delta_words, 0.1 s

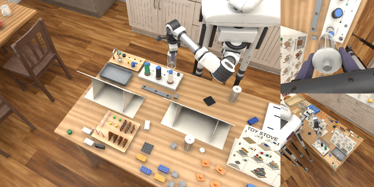R 118 1075 1013, 1 100 0, -5 0 100, 55. Base. Camera 2249, -6 82 56, 100 8 0

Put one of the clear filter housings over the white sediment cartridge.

R down 43 away 18 tipaway 0 close 10 B500500500
